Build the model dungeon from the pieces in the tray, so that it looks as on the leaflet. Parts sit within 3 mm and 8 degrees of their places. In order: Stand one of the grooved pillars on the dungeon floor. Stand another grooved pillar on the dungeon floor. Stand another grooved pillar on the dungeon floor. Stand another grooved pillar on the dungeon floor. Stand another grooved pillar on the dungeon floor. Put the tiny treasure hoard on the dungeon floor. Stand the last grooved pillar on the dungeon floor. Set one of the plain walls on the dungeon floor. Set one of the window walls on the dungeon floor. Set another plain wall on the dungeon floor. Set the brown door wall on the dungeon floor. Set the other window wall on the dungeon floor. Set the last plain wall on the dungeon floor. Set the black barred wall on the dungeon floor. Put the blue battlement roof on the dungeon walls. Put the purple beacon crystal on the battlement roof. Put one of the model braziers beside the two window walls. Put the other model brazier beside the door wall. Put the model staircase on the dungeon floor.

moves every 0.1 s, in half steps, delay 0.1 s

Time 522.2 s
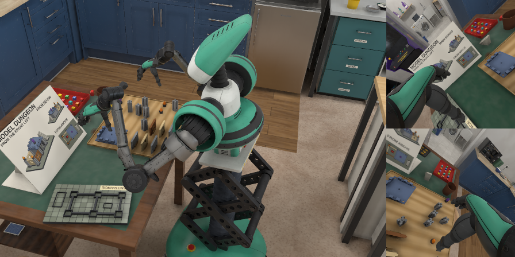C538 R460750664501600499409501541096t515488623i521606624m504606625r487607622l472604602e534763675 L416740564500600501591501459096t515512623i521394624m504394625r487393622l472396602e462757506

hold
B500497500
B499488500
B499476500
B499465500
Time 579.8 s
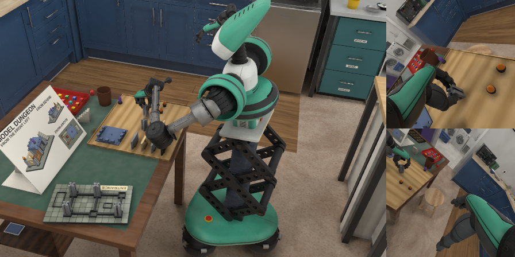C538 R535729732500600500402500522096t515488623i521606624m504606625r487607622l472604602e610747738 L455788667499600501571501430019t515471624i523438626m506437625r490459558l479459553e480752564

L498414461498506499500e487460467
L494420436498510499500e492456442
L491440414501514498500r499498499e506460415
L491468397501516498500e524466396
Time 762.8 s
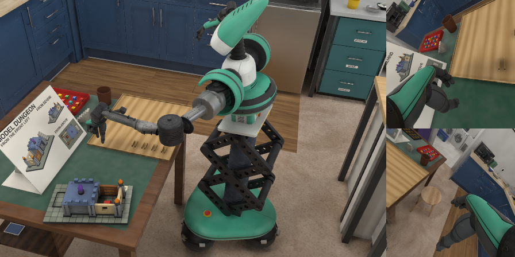C538 R535729742500600500403500524096t515488623i521606624m504606625r487607622l472604602e604750746 L411777588500599490546491412036t515479625i524428625m506428625r490459566l479460559e492716529

L462508580502462505500
L462506580502462505500e460500545
L462506580504462506500
L460506579504464506500
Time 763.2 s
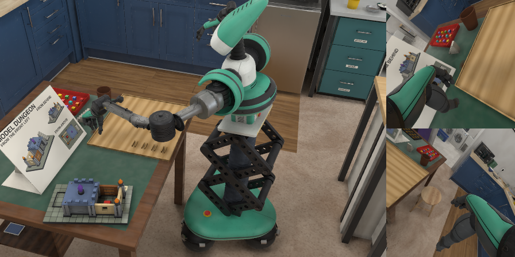C538 R535729742500600500403500524096t515488623i521606624m504606625r487607622l472604602e604750746 L403779606501600492568494427036t515479625i524428625m506428625r490459566l479460559e483718538

L462508580503464503500
L462508580501462503500
L462506580501462503500
L462506580502464505500
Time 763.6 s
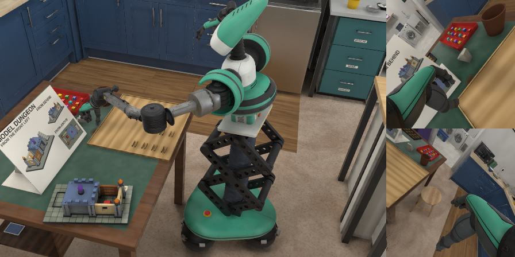C538 R535729742500600500403500524096t515488623i521606624m504606625r487607622l472604602e604750746 L395780623501600495585497448036t515479625i524428625m506428625r490459566l479460559e474719552

L463506578502464505500
L463508578503462503500e473502601
L462506580503462503500
L463506578501464503500
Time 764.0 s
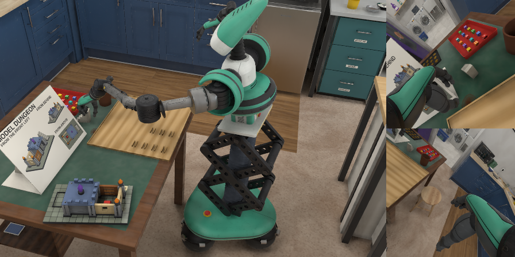C538 R535729742500600500403500524096t515488623i521606624m504606625r487607622l472604602e604750746 L387782639501600498596499472036t515479625i524428625m506428625r490459566l479460559e468720570

L465506572501466503500
L472508558501472503500
L483512541501482503500
L490512520499490502500
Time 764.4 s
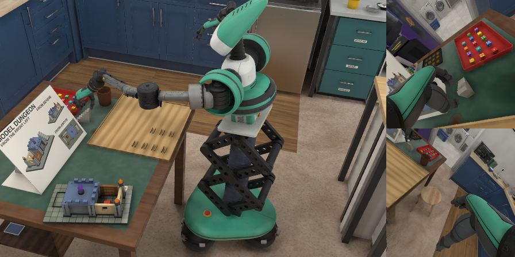C538 R535729742500600500403500524096t515488623i521606624m504606625r487607622l472604602e604750746 L380783655500600500600500495036t515479625i524428625m506428625r490459566l479460559e467722595

hold
L498502499
hold
hold
